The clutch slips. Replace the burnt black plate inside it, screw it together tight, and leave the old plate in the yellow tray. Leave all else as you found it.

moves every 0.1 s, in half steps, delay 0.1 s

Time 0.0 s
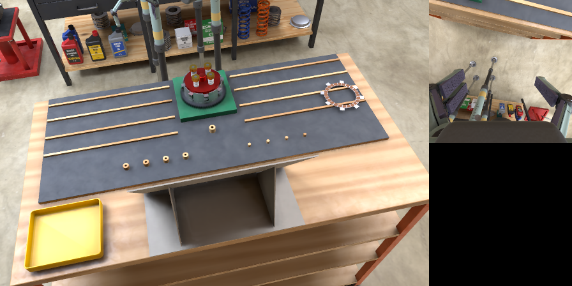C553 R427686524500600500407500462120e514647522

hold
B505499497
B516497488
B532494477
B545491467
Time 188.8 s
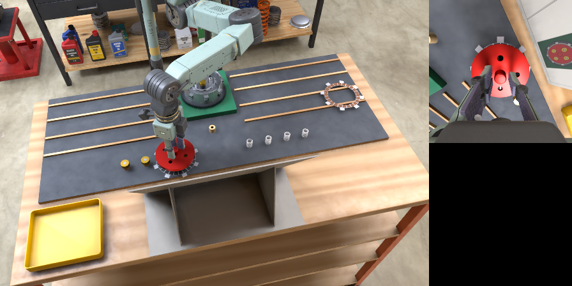C553 R463715407500600500467500406030e518663478

R500478500
R506462502500498500540
R520458510500498500540
R540464519500494500540
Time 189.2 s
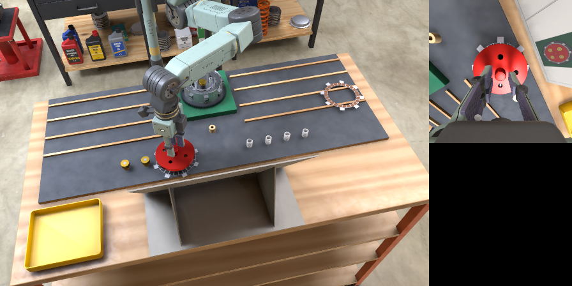C553 R464710407500600500468500405034e518661479

R563480531500486500536
R583494542500480500500
R597500550500478500500
R603502554500478500500
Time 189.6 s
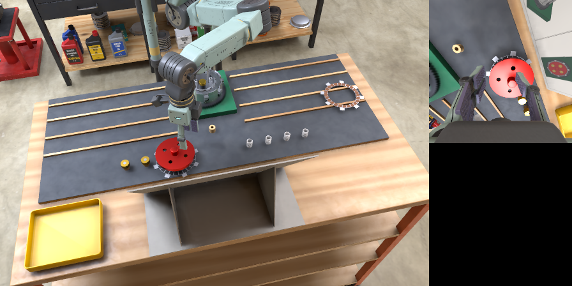C553 R478706414500600499478499402067e529659491

R605502556502478500500
R605502554502476500500
R607502554502476500500
R607502556502476500500
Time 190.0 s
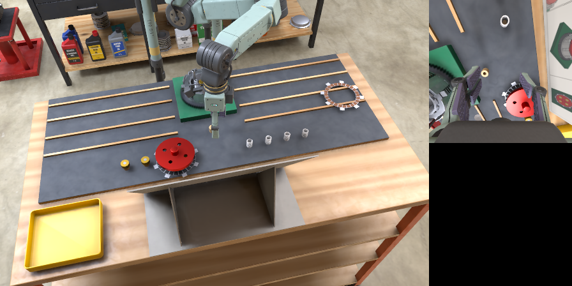C553 R500707426500600499495499400073e542659508

R605502554502478500500e534496583
R609502554500476498500e530498585
R609502556500476498500e526502579
R605500554502478500500e521506572
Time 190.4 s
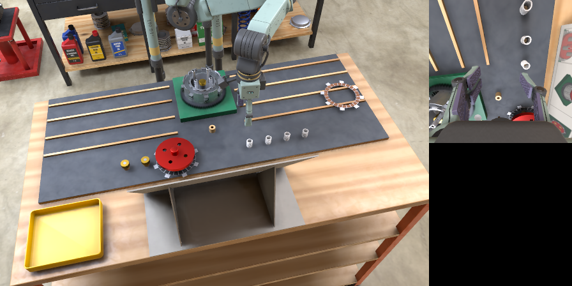C553 R523707437500600499512499401073e548659526

R607502554502478500500
R607502554502478500500
R609502556500476500500
R607502556500476498500
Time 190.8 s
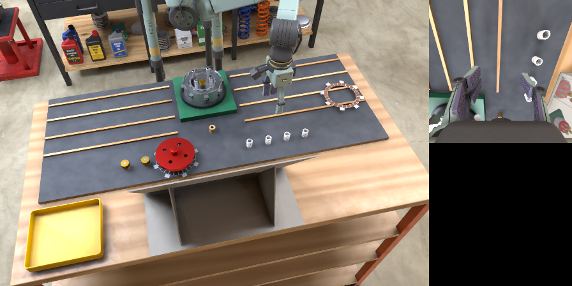C553 R545707449499600500528500404073e551661540

R607502556500476498500
R605500554500478498500
R605502554500478500500
R605502554502478500500
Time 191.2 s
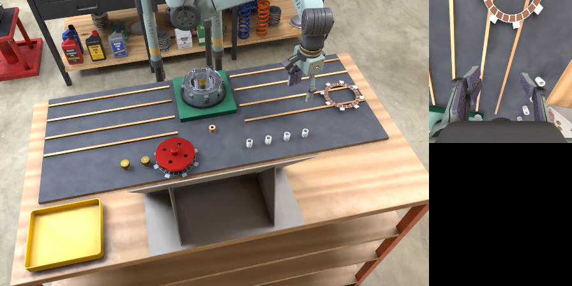C553 R568707461500600499543500410073e552663549

R609502556502476500500
R605502554500476498500
R607502554500476498500
R601500552500478498500
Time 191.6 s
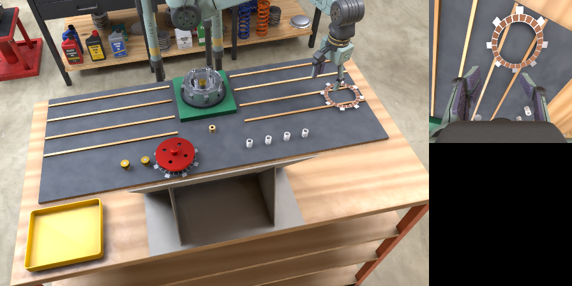C553 R587708471499600500557500418073e553664552

R593500548500480498500
R579500540500484498500
R555502527502488498500
R536502517502492498500
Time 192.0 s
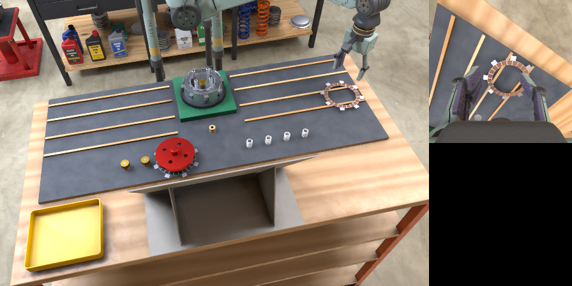C553 R608708482499600500569500427073e553666550

R516500506
hold
R500500498
hold
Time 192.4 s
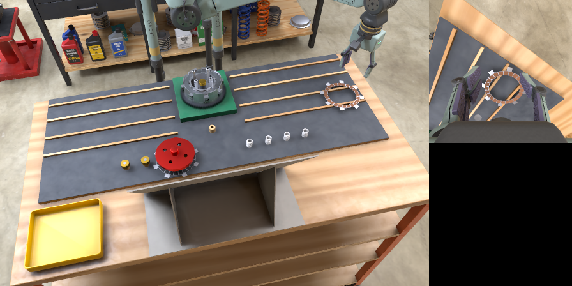C553 R612708484500600500571500429073e553666550

R500504500
R500516500
R500530500
R500542500
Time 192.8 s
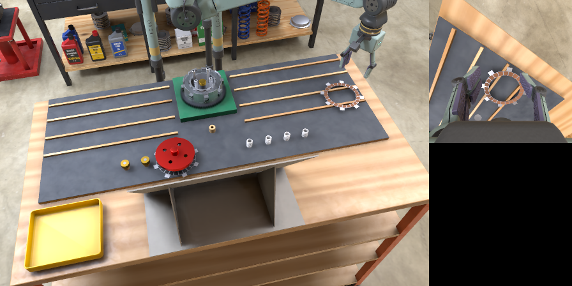C553 R612710484500600500570500429073e554667550

R498544502
R498536502
R500530500
R500522500
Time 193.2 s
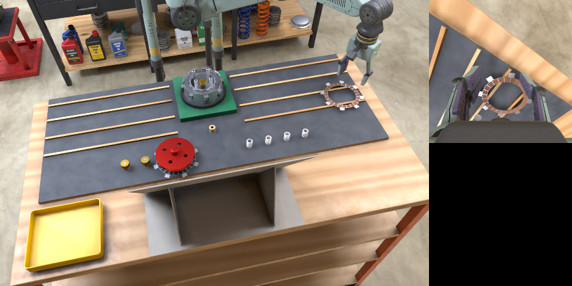C553 R611719484500600500570500429073e554671552

R500520500
R500516500
R500514500
R500508500
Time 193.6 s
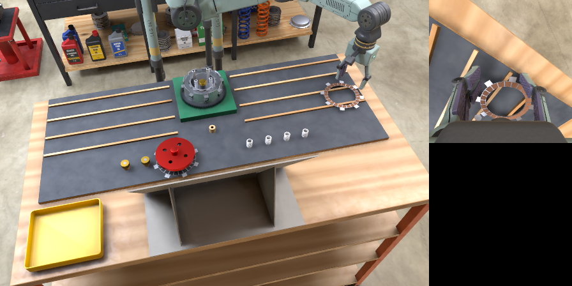C553 R611723484500600500571500429073e555673553

hold
R500500500500500500479
hold
hold
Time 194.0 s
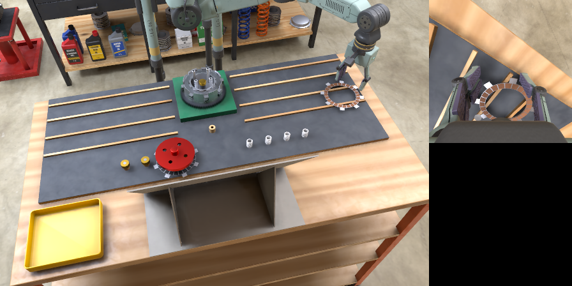C553 R612723484500600500571500429072e555673553

hold
hold
hold
hold
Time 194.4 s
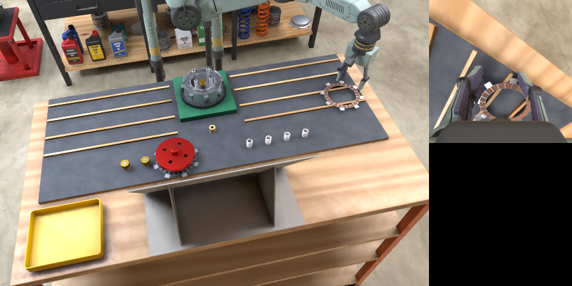C553 R612723484500600500571500429064e555673553

hold
R500482500
R500464500
R498446500
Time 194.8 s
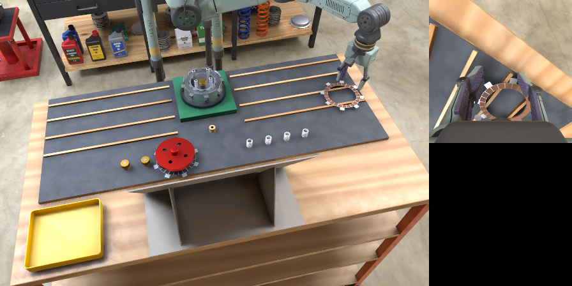C553 R612721484500600500571500429064e554671553

R494442500
R476444500498502500500
R452458499500504500500
R428470499500508500500
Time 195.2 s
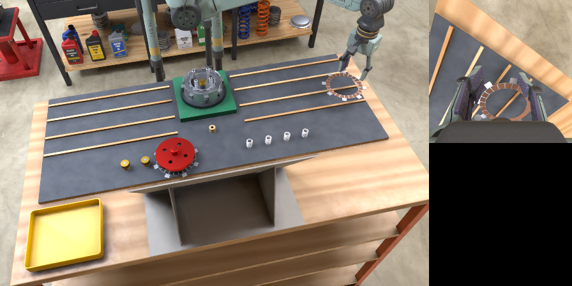C553 R608710484500600500570500428064e553666555

R406478498500510502500
R394480500500510502500
R388480500500510502500
R384480498500512502500
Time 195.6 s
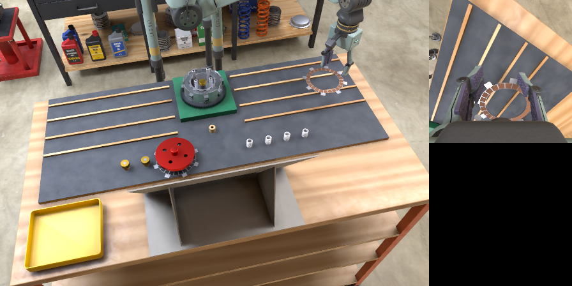C553 R588705483501600500565499424064e550662565

R386480498500512504500
R386478498500512504500
R386478498500512502500e486474516
R384478496500512502500
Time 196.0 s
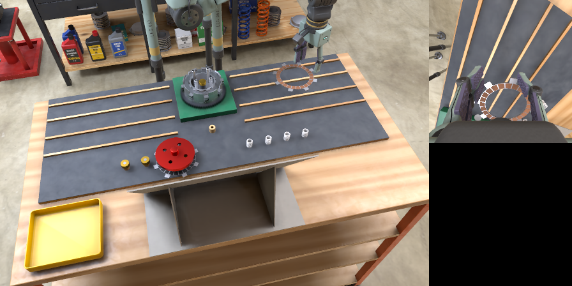C553 R565701483501600500558499419064e547657571

R384480496500512502500e494488502
R384482498500514504500e506510492
R386484498500514504500e508508484
R386488498500512502500
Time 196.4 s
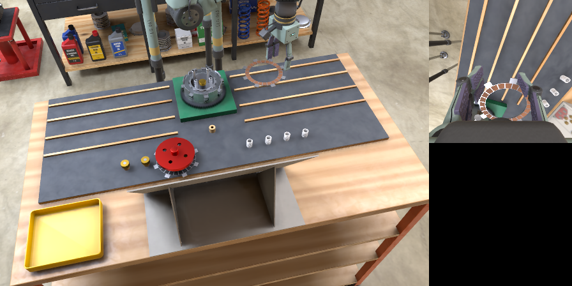C553 R543697483501600500551499414064e546656571

R382492498500510502500
R384496496502510502500e513506458
R386498496502510502500e515508448
R398500496500510502500
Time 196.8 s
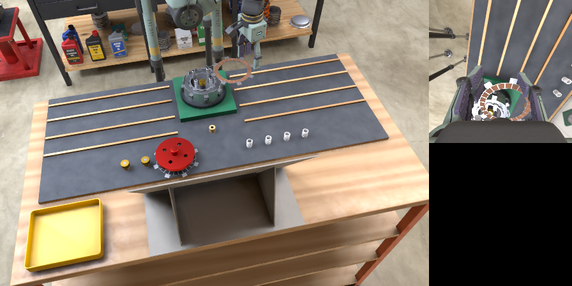C553 R517695482501600500544500410064e548655563

R408500498500508502500e505496452
R432500499500506504500e513514452
R456500497500504504500e511516462
R480500498500502502500
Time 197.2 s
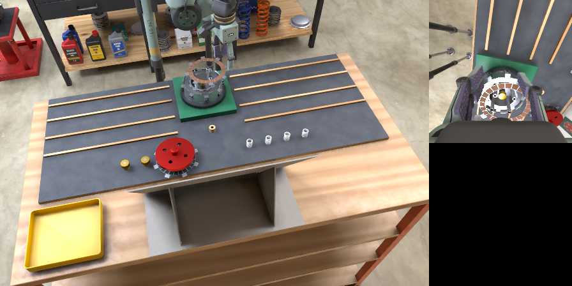C553 R500695482501600500539500408064e549655554

R492500500
hold
hold
R500512500
